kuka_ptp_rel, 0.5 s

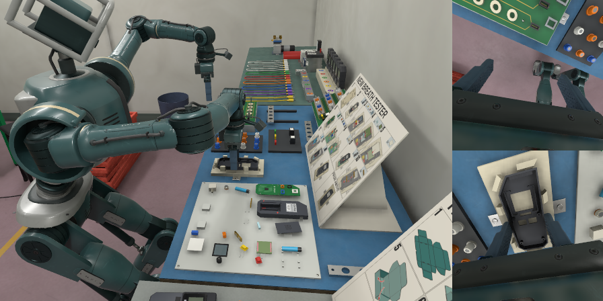R joints 97 10 -100 85 -82 82 -96, 459 17 26, 0 0 -100, -18 -98 0, 55. L joints -26 117 34 112 114 -86 35, 388 343 146, 0 0 -100, 0 -100 0, 110. Torso joints 269. Base. Camera 404 -881 567, 3 87 -49, 100 -6 -5

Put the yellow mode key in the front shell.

R: PTP_REL {A1 0.23, A2 -0.20, A3 -0.13, A4 0.10, A5 -0.20, A6 0.18, A7 0.31}
R: GRIP(70.3)
